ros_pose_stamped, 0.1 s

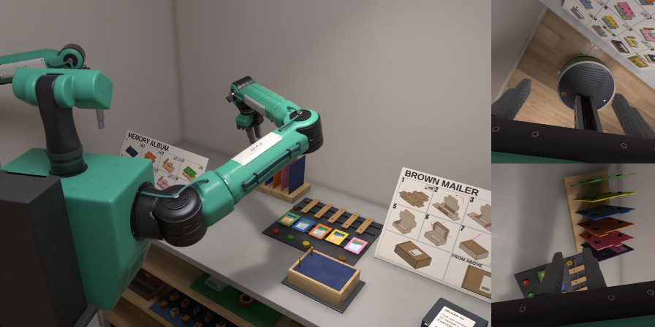R 733 -287 273, 28 -13 -95, 86 -40 31, 26. L 454 212 394, 0 0 -100, 0 -100 0, 110. Base. Camera -703 -574 893, 87 20 -44, 22 -98 0
right_pose: {position: {x: 0.7333, y: -0.2871, z: 0.2728}, orientation: {x: 0.832, y: 0.532, z: 0.085, w: 0.133}}
right_gripper: {position: 0.0257}
left_pose: {position: {x: 0.4537, y: 0.2123, z: 0.3942}, orientation: {x: 1.000, y: 0.000, z: -0.001, w: 0.000}}
left_gripper: {position: 0.1100}
base: {forward: 0.0000, left: 0.0000, turn_left: 0.000}

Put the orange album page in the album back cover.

right_pose: {position: {x: 0.7670, y: -0.3092, z: 0.2594}, orientation: {x: 0.902, y: 0.389, z: 0.125, w: 0.138}}
left_pose: {position: {x: 0.4537, y: 0.2122, z: 0.3940}, orientation: {x: 1.000, y: 0.000, z: -0.002, w: 0.000}}
base: {forward: 0.0000, left: -0.0001, turn_left: 0.001}
